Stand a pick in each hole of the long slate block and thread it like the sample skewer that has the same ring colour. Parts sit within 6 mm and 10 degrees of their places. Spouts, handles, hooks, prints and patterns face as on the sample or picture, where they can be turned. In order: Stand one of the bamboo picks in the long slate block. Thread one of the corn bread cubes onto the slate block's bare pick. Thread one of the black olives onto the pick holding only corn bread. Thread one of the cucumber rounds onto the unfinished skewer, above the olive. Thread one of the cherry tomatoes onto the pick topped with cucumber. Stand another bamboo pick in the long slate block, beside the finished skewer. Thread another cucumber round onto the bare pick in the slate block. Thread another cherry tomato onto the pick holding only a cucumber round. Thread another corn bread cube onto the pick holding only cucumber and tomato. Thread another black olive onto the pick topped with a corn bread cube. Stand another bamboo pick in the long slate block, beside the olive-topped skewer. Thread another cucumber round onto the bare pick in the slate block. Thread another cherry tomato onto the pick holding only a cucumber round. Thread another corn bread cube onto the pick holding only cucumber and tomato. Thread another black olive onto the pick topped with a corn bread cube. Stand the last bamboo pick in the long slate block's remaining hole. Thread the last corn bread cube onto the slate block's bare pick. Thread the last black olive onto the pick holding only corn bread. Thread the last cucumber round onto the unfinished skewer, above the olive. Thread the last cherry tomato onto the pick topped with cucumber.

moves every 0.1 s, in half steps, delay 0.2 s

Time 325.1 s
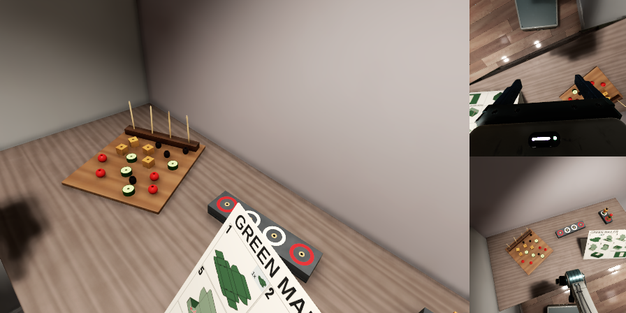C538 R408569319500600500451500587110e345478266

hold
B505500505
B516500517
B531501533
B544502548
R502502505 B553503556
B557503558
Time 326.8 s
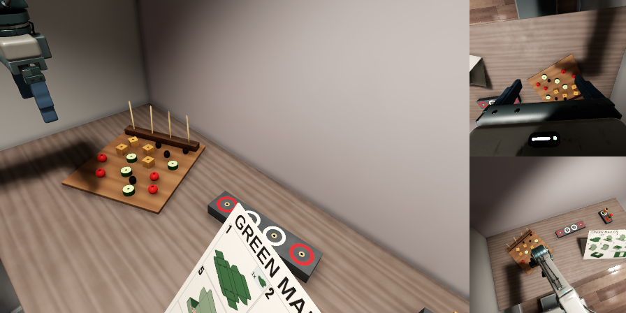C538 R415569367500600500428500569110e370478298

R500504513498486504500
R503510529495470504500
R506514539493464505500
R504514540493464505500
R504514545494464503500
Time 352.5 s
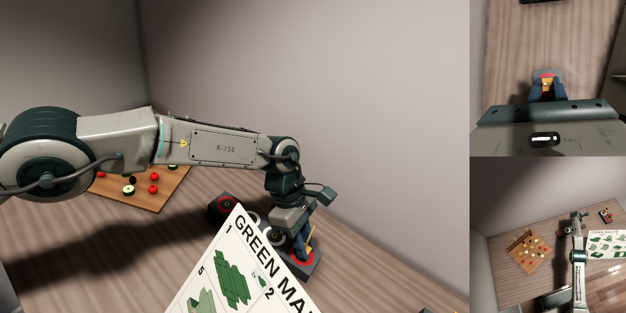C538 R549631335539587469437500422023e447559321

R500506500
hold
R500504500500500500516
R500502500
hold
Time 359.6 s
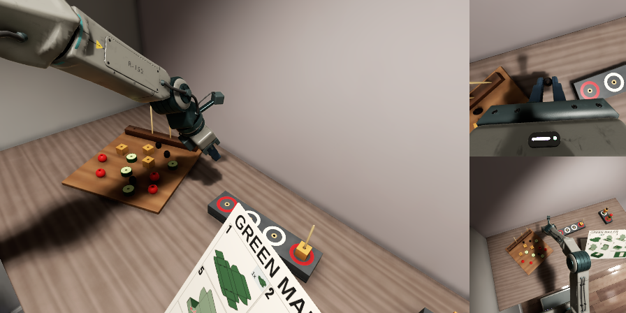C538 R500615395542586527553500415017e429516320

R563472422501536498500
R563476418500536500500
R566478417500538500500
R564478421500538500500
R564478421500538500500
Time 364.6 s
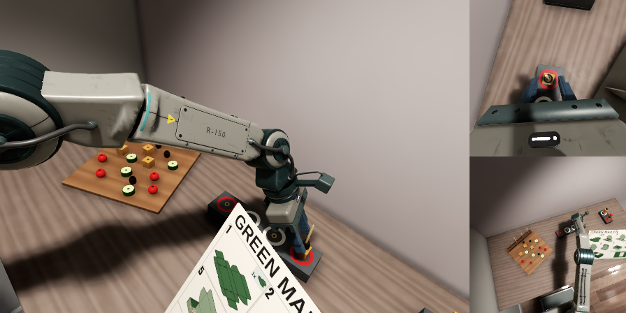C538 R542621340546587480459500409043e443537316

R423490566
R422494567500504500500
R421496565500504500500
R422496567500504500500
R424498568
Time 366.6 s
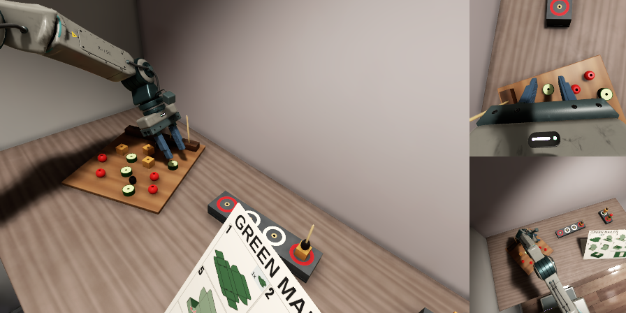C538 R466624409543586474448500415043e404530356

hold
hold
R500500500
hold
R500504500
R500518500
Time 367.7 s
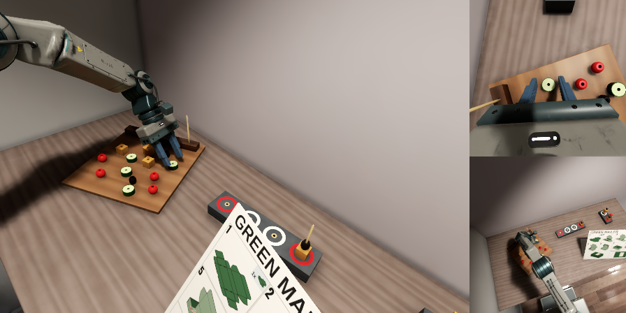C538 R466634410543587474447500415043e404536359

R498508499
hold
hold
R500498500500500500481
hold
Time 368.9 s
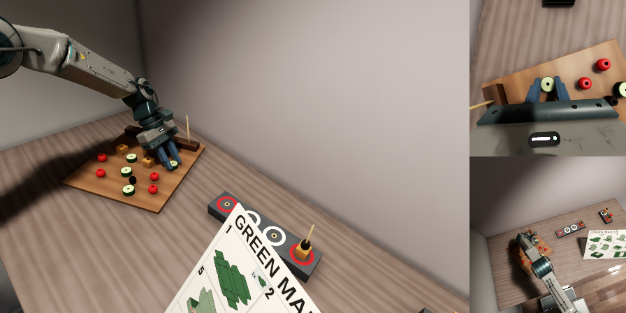C538 R466635409543586474448500415028e404536360

R553450451
R568456439
R575460435
R576462433
R576464433
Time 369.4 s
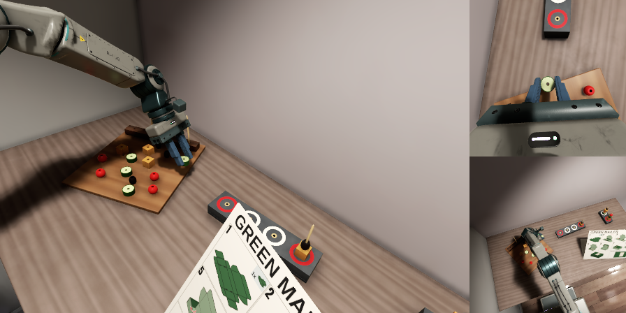C538 R480622397543587474447500415028e410526350

R576466433
R576468433
R576470432
R576472432
R576472432
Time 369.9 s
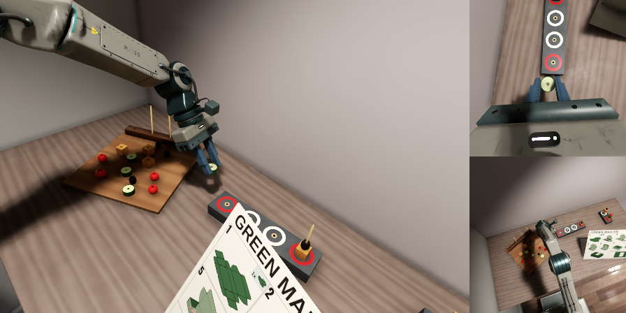C538 R500613378542587474447500415028e419521339

R576472432
R576472432
R576476432
R578476433
R578478433
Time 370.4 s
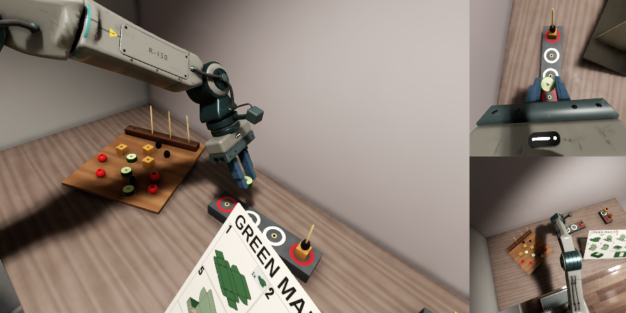C538 R521606359542587474447500415028e428522328

R574482433
R569484437
R556492450
R542500463
R522506480
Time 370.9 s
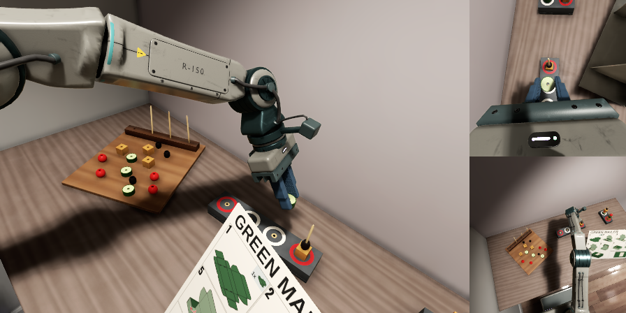C538 R541602341542587474447500415028e438529319

R507508495
hold
hold
hold
R513500493
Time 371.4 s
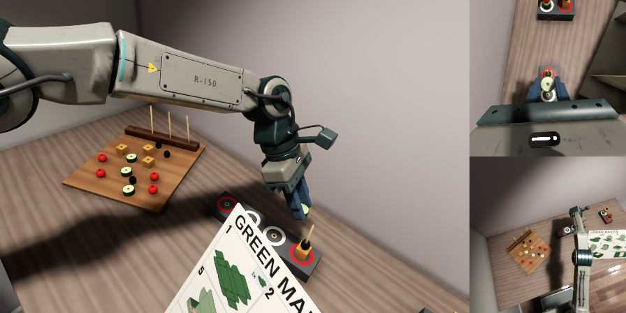C538 R542603340543587474447500415028e440531318

R525502486
R530506482
R528508485
R518510491
R509514496
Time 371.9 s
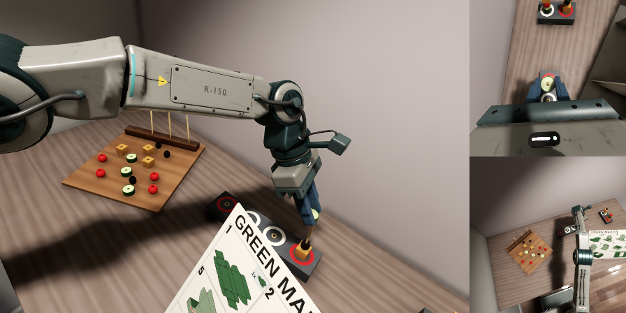C538 R548604336542587474447500415028e444538316

R504516497
R500520500
R500526500
R500534500
R500540500
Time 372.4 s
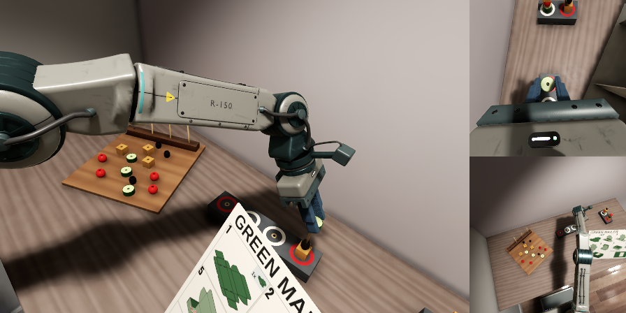C538 R549608336543586474447500415028e445541317

R500542500
R498542499
R498540499
R500534500
R500526500
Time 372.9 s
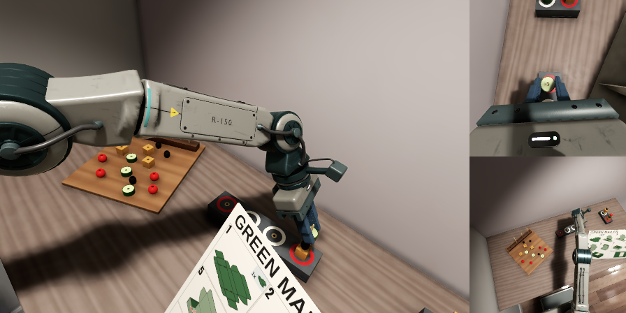C538 R549618336543586474447500415028e446545317

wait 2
R500504500
hold
R500504500500500500515
hold
R500502500
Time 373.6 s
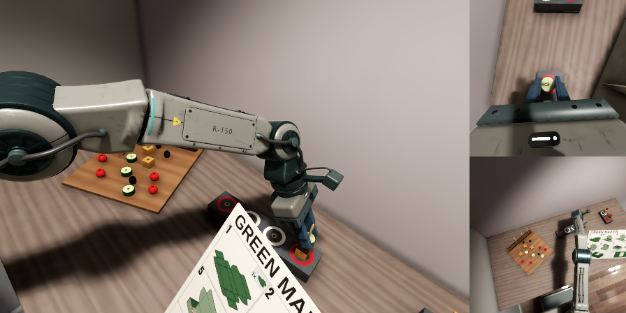C538 R549621336543586474447500415028e446546317

R501496498
R501494498
R500494500
R496490503
R476480512
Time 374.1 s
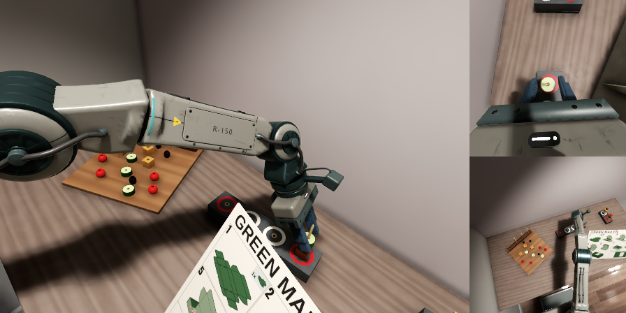C538 R549620335543587474447500415043e446546317

R451472524
R427474536
R411484544
R405494547499500502500
R403498546
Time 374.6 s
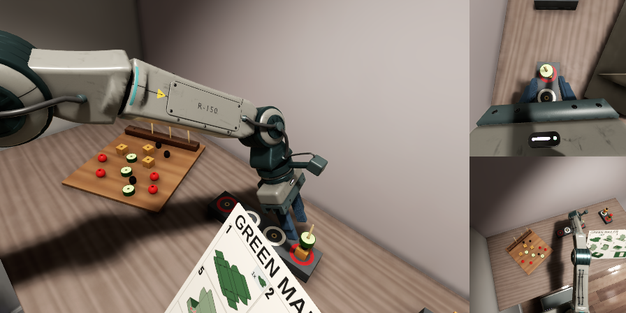C538 R535615343543586474448501415043e437529321

R403500546
R403502546
R403504546
R403506546
R403506546
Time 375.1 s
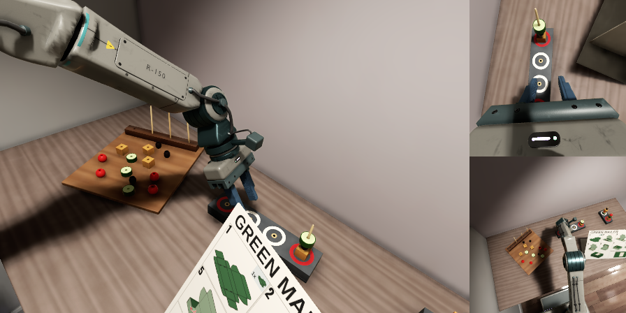C538 R509615356543586474448500415043e423516329

R403508546
R403510546
R404510545
R406512546
R406514546
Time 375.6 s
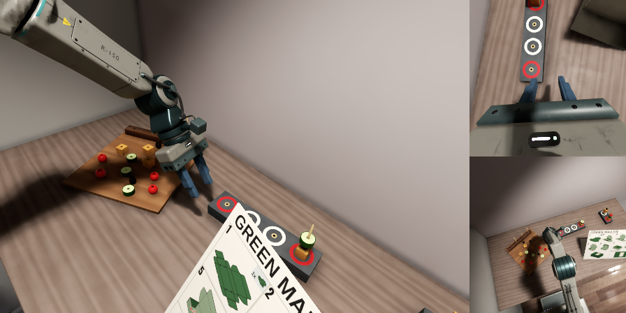C538 R483617369543586474448500415043e409510337

R409516545
R415518541
R434522531
R455524521
R477520510
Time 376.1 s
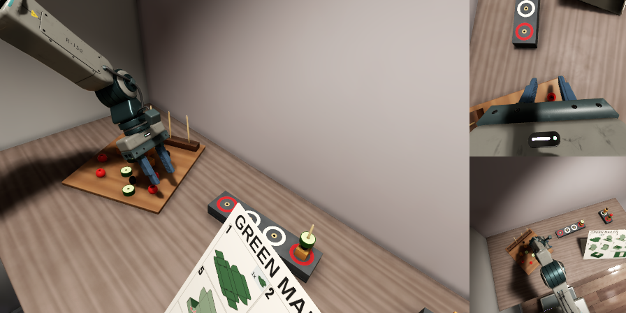C538 R461621380543586474448500415043e398509344

R492514503
R500508500
hold
hold
R500498500
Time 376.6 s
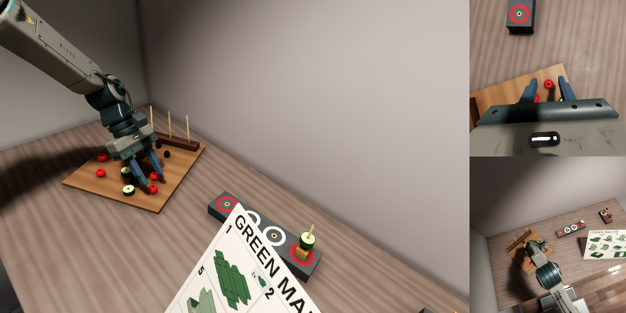C538 R457625382543587474448500415043e397511346

R500502500
R500518500
R500534500
R501544503
R500544500
R500532500
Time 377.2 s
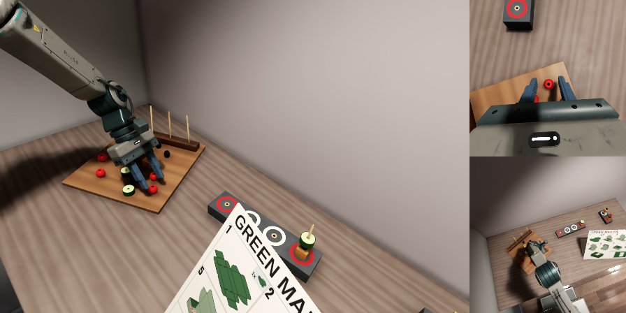C538 R457631382542587474448500415043e398515349

R500518500
R500508500
hold
hold
R500500500500500500478
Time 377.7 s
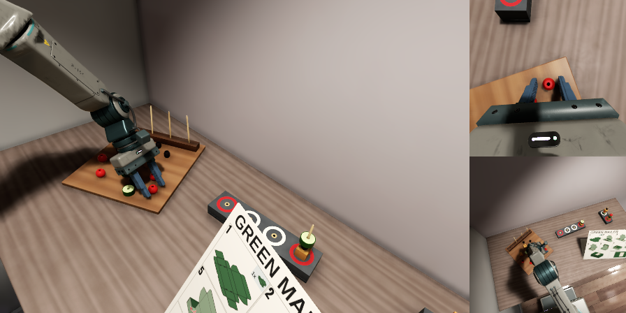C538 R457636382543587474448500415043e399518351

hold
hold
hold
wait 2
R505476496
R514454491
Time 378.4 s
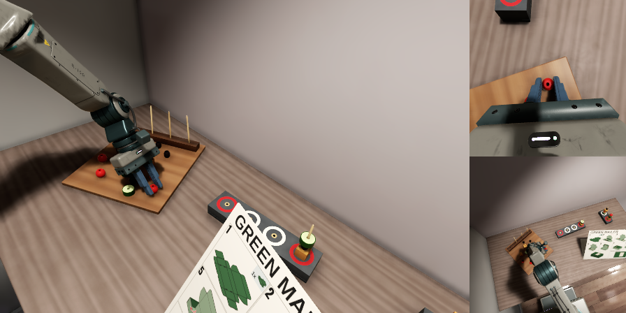C538 R457636382543587474448500415024e399518351

R541444478
R569446468
R587450460
R591456455
R593460456
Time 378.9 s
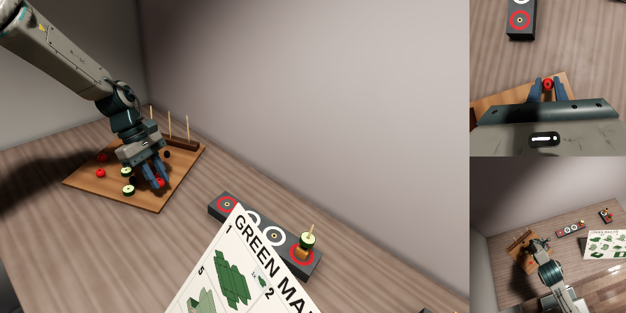C538 R468624377542587474448500415024e404511342

R593462456
R594464454
R594466454
R594468454
R594470454
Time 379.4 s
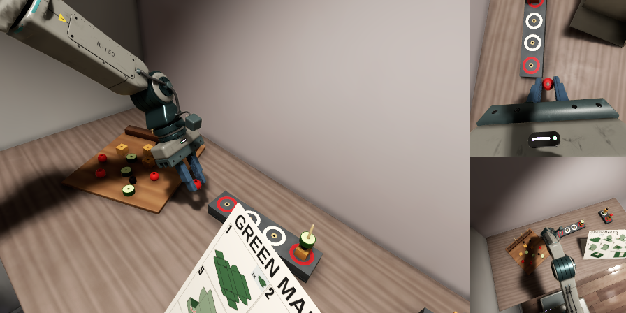C538 R493614364542587474447500415024e415511332

R597470454
R597472454
R597472454
R594474454
R593476456
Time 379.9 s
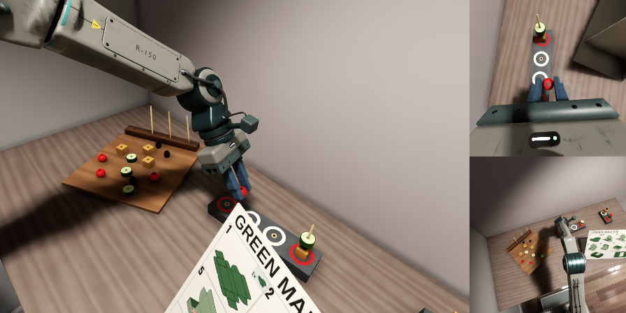C538 R519606351542587473447499415024e428518323

R589482459
R572492466
R551500475
R527504487
R510506498
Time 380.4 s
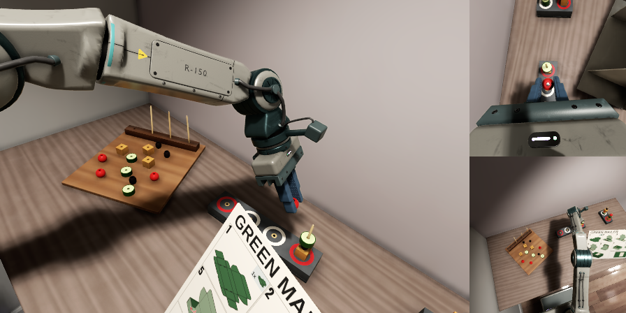C538 R541602340542587473447499415024e440531318

R502504501
hold
hold
hold
R510500494
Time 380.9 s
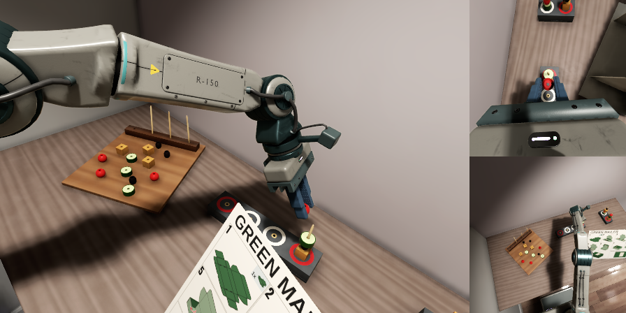C538 R543603339542587474447500415024e440533318

R521502486
R525508482
R524508485
R515510492
R509512496
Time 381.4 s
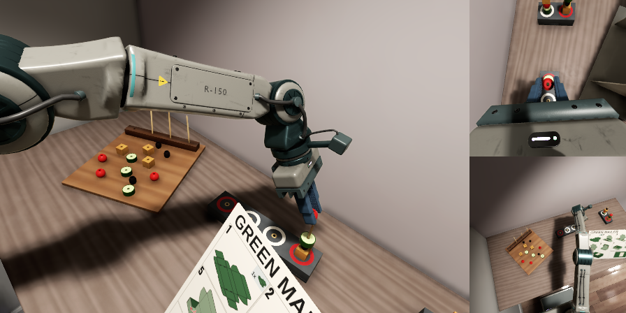C538 R549604336542587474447500415024e444538317

R504516497
R501520498
R500528500
R500534500
R500540500
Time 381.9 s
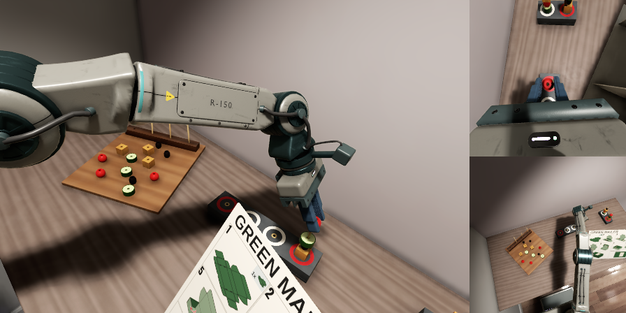C538 R549608336543587474447500415024e445541317

R501540498
R500534500
R500524500
R500514500
hold
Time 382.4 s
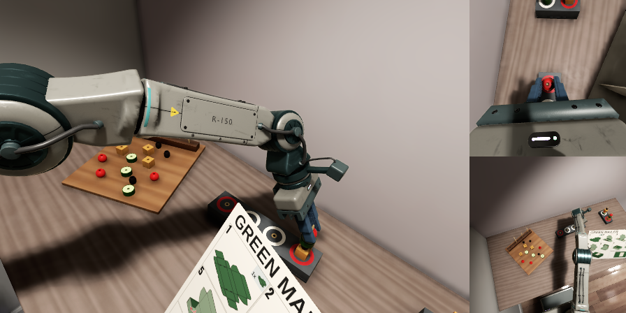C538 R549616335543586474447500415024e446544317

hold
R498504499500500500524
R500502500
R500500500
R500496500
R498494499
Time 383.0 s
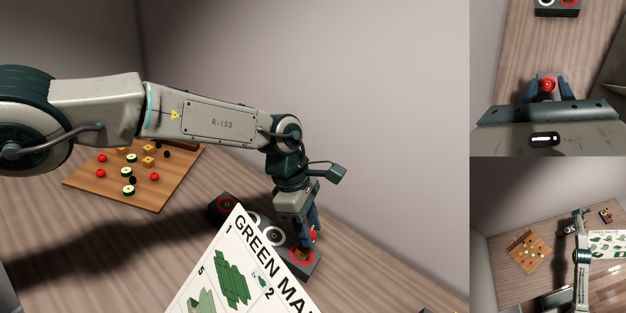C538 R549617335543586473447500415048e446545317

R496490503
R480480517500498500500
R459470535500494500500
R438468553500492500500
R427474566500492500500
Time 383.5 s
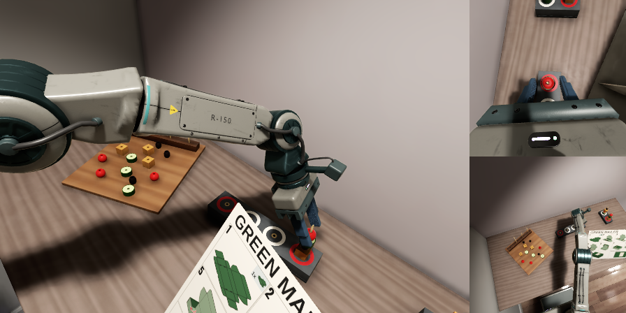C538 R545613339543587474449500414048e443538318

R422480572500490500500
R423484575500490500500
R423486575499490502500
R423488575499490502500
R423488575502490501500
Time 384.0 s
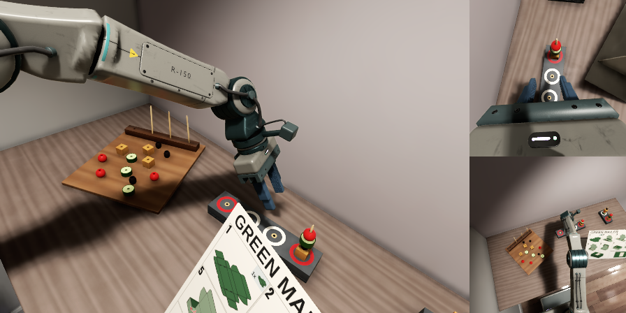C538 R527608356545586478456500410048e430523326

R423488575502490501518
R423488575500490500500
R423490575500490500500
R423490575499490502500
R423490575499490502500
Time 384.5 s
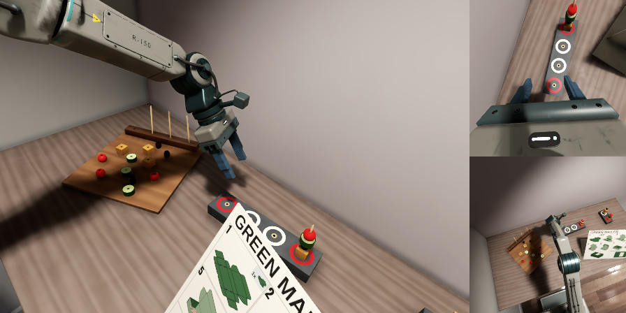C538 R506605377547586483465500406066e418515334

R423492575500490500500
R423492575500490500500
R423492575500490500500
R424494575500488500500
R424494575500490500500
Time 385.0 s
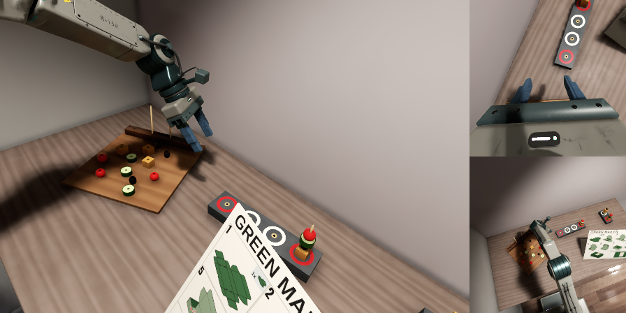C538 R485602398548587487474500403066e408514342

R424494575500490500500
R423494575500490500500
R423494575500490500500
R424496575500490500500
R424498575500490500500
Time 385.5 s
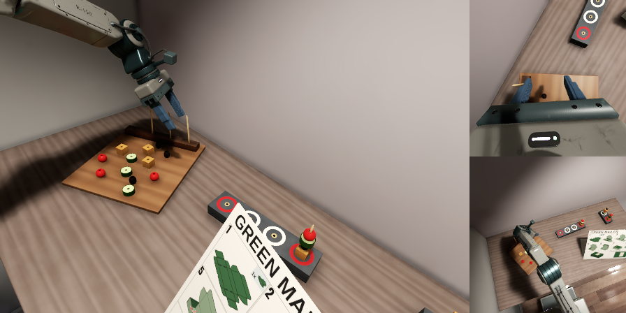C538 R465600418550586492484500401066e399517350

R425500574502488501500
R430502569502488501500
R444504554500490500500
R459510539500492500500
R480510521500494500500
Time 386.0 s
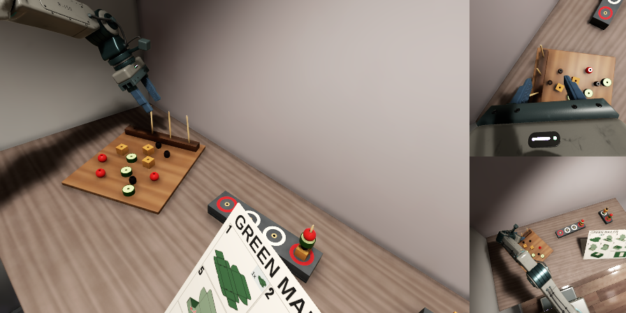C538 R444600440550587497495500400066e391525360

R495510506
hold
hold
R501500498
hold
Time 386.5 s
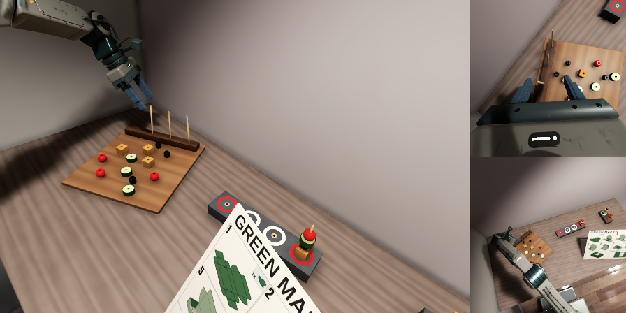C538 R441602442550587499497500400066e390527361

R502502501
R503510515
R506524528500500500480
R505550530
R504572522
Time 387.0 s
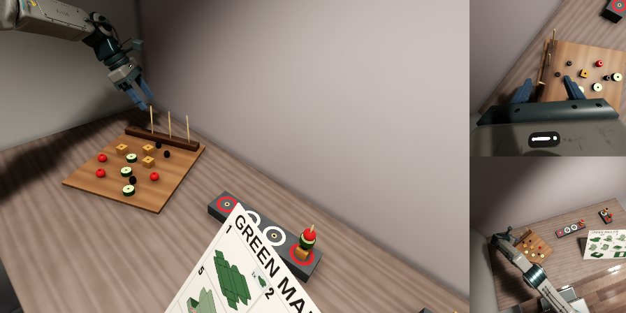C538 R442605445550587499497500400055e390532364

R502586513
R502588505500500500486
R500570500
R500544500
R501518498
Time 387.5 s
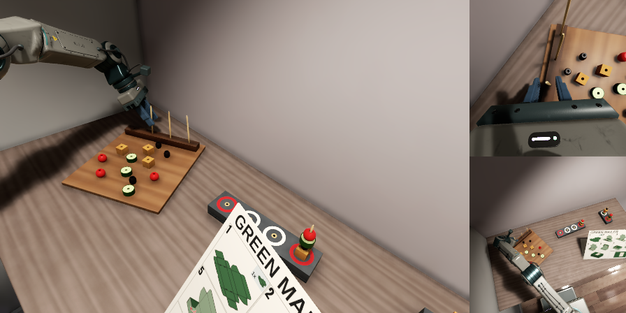C538 R442627448550587498497499400032e391546369

hold
R502500501
hold
R500500500
hold
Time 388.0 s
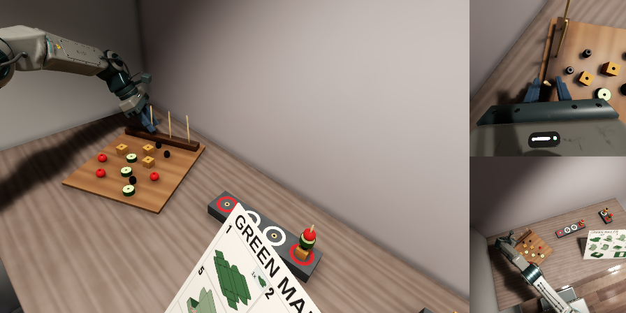C538 R443629448550587498497500400032e391547369

R501498494
R501500489500500500468
R500500491
hold
hold
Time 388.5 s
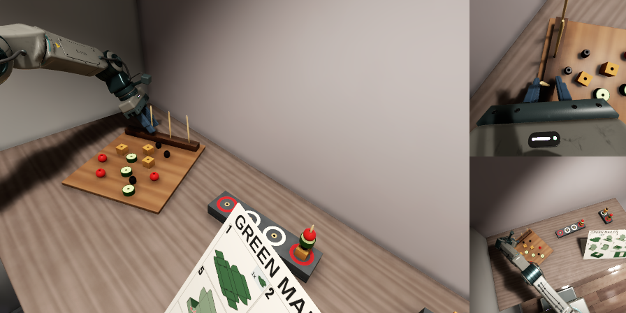C538 R443628447550587498497500400004e391545369

hold
hold
R498492499500500496500
R498480499500500491500
R499458497
R507444490499502497500
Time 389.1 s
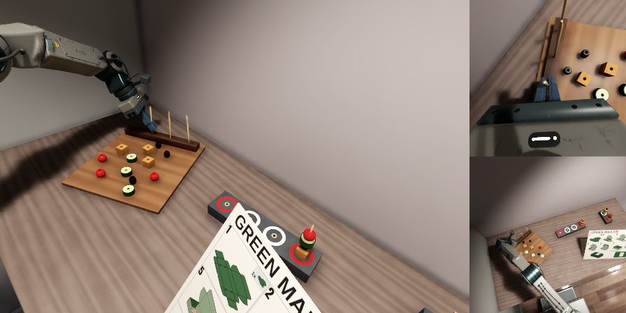C538 R443626447553585499497500400004e390544369

R533448463500506500500
R558466438500512500500
R571478424500514500500
R571486424500514500500
R571492424500516500500
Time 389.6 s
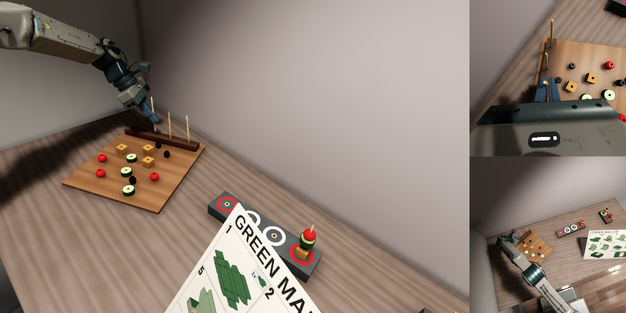C538 R451616438554584495491500400004e394531362

R572494423500516500500
R573496421500514500500
R572496423500514500500
R572496423500514500500
R571498424500514500500
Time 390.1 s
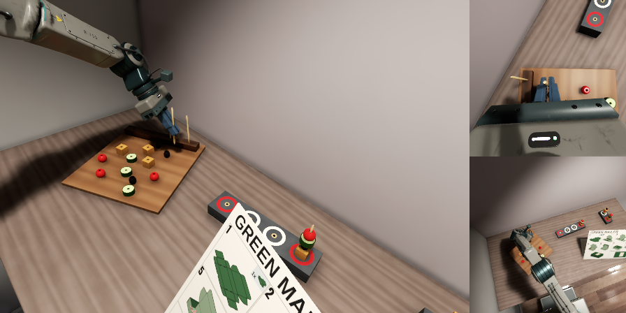C538 R470614416553584488478500402004e402524353

R572498423500514500500
R571500424498514499500
R572500423498514499500
R572502423500516500500
R572502423500516500500
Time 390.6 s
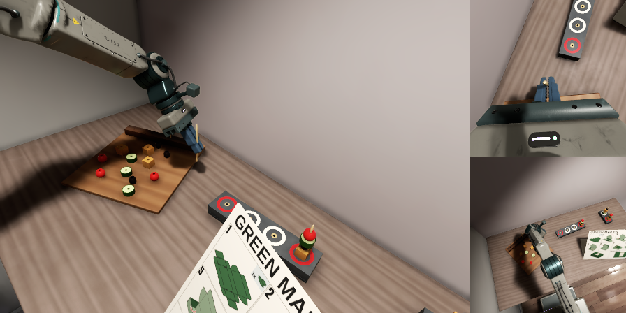C538 R489614395551584481465500406004e412521346

R571502424500514500500
R571504424500514500500
R572504423500514500500
R572506423500514500500
R571506424500514500500
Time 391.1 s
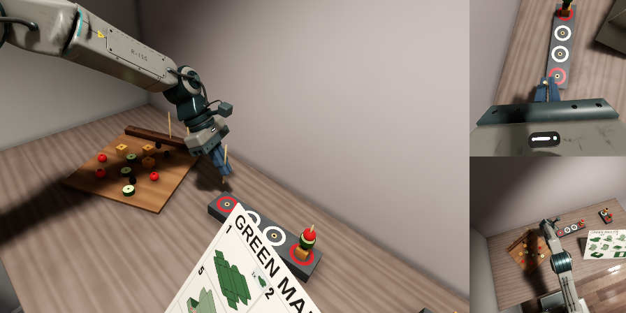C538 R509615374547584474452500412004e422524338

R569508428500514500500
R565508432500514500500
R551512446500514500500
R534514461501514498500
R517512480
